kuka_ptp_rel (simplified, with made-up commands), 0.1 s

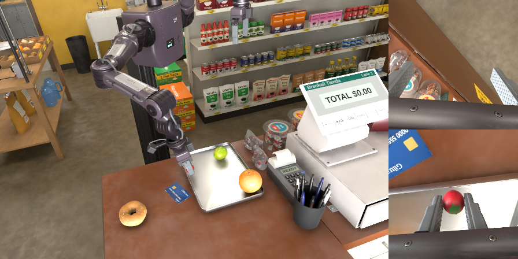R joints 64 74 -69 65 -75 7 37, 495 -541 35, 19 18 -97, -67 74 1, 30. L joints 154 -14 -144 73 -23 77 -164, 509 -61 370, 0 0 -100, 0 100 0, 110. Torso joints 805. Camera 900 -1173 698, -42 72 -55, 88 46 -8

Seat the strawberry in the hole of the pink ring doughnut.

R: PTP_REL {A1 0.51, A2 1.24, A3 1.03, A4 1.22, A5 -0.80, A6 -0.79, A7 4.07}
R: GRIP(28.6)
